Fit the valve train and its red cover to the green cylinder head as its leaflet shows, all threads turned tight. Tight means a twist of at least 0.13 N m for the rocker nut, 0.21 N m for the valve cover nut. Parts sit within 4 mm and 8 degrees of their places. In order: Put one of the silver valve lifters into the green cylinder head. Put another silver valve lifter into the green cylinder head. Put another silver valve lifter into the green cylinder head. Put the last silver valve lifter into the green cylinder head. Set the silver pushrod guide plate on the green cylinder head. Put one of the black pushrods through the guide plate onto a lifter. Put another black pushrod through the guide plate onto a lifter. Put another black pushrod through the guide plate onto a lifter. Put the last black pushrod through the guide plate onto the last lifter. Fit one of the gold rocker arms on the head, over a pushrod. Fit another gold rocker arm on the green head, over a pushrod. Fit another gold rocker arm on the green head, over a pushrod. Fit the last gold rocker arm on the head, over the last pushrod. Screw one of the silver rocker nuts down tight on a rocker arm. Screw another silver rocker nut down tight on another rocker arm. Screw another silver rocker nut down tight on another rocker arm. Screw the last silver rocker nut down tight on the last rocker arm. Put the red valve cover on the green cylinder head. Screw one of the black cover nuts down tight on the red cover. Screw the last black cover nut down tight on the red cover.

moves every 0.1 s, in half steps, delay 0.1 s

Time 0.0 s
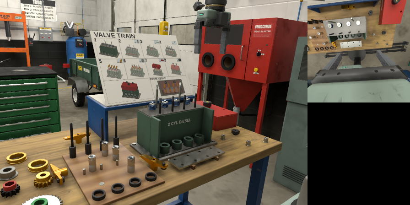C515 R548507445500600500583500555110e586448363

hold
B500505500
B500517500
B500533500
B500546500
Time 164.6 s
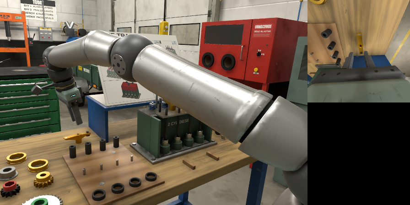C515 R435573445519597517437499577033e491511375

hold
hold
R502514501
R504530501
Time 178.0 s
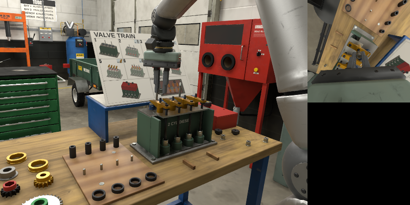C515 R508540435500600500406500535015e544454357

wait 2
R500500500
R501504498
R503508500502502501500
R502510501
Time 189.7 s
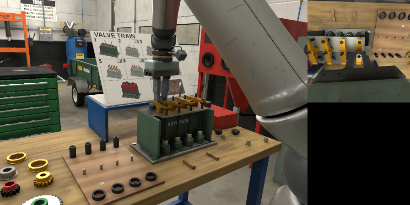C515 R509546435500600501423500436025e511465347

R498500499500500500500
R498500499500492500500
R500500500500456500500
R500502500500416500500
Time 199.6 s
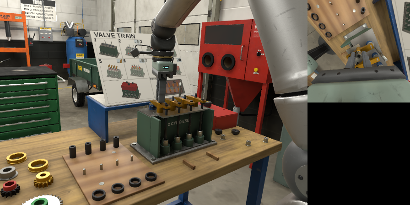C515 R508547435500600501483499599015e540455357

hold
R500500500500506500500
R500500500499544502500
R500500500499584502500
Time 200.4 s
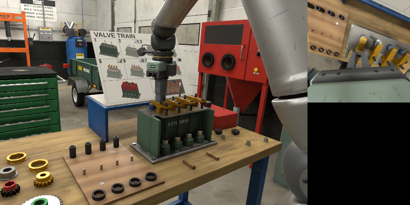C515 R508547435500600500562500578015e536455355

R500500503500604500500
R500500503502604501500
R502500501502604501500
R502500501502604501500e476506492
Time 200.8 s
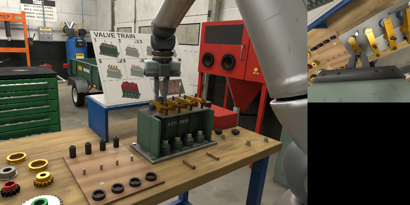C515 R508547435500600500600500510015e533456354

R502500501500604500500
R503500502500604500500
R503500502500604500500
R503500502502604501500
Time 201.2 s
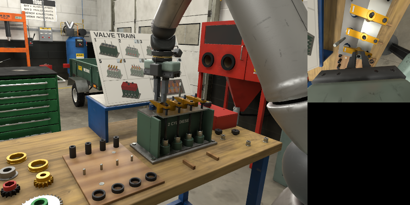C515 R508547435500600500576500435015e527457352

R503500502502604501500
R504500501500602500500e467512490
R504500501500588500500
R504500501500570500500
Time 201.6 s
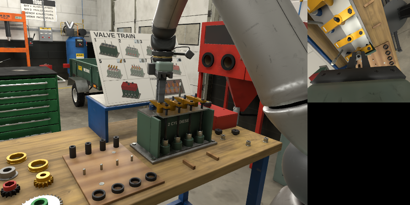C515 R508547435500600500509500400015e522459350

R503500500500540500500
R503500500501514498500
hold
hold
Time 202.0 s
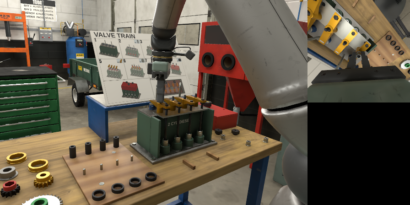C515 R508547435500600501484501401015e519461349

R503500500500500500510
hold
hold
hold
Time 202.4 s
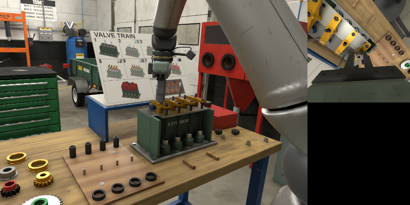C515 R509547435500600501484501401025e519460349

hold
hold
hold
R500500500500500500474
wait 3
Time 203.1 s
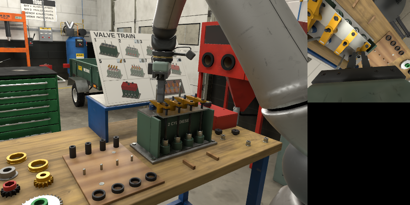C515 R509547435500600501484501401015e519460349

R500500500500502500500
R500500500500510500500
R500500500500520500500
R500500500500516500500
hold
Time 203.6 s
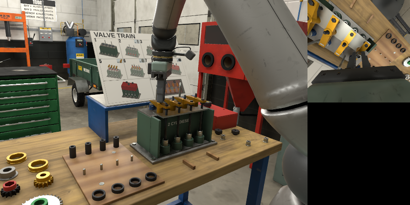C515 R508547435500600501476500403016e518461349

hold
R500500500500502500510
hold
hold
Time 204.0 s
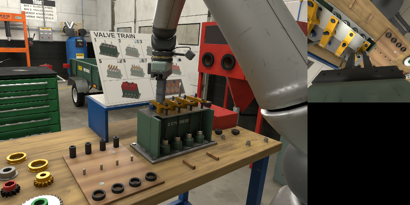C515 R508547435500600500475500403026e518461349

hold
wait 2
R505478504
R512460507500494500500
R539464518500470500500
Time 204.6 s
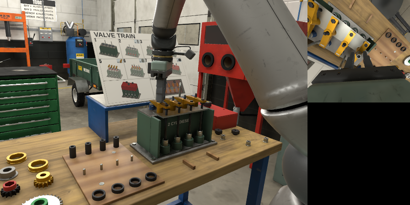C515 R509545435500600500475500403026e518461349

R565480530500446500500
R582488538500436500500
R587490541500434500503
R587490541500432500500
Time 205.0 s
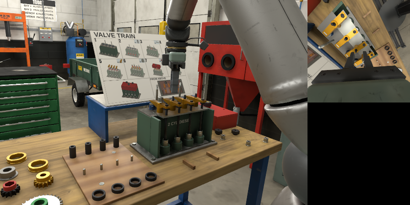C515 R522539441500600501510501400026e526458353

R588492540501430498500
R585496540501430498500
R581504539498432499500
R575516537500432500500
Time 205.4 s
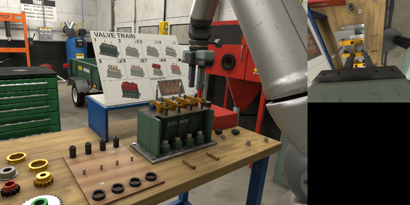C515 R541538450500600501559501419029e535458362

R569526532500430500500
R564538529500430500500
R557548528501432498500e521520539
R550558523501432498500e518522539
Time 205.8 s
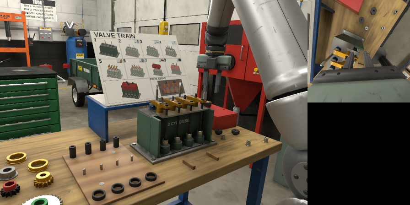C515 R557543458500600500592500460029e542461371

R543568520500432500503
R539580518500432500500
R535586517500430500500
R533588516500432500500
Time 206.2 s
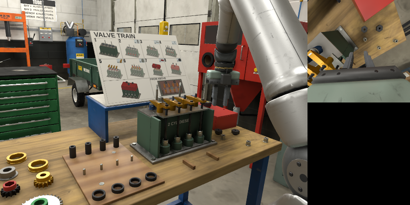C515 R567559462500600500599500512032e547467381

R533586516502434501500
R526570512503446500500
R518550509501462498500
R509526504500478500500
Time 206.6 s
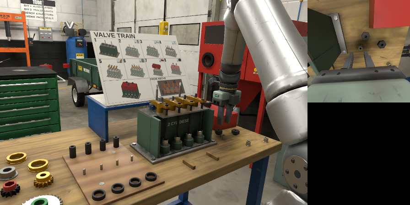C515 R574577466500600500582500557032e554473389

R504508501
hold
hold
R498516499500502500500
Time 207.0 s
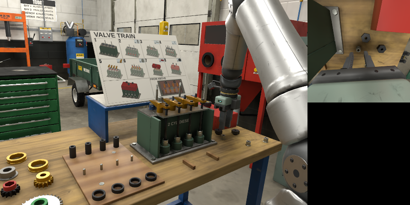C515 R575580466500600500576500565032e555475391

R498530499500504500500
R497536500
R498534499
R500532500
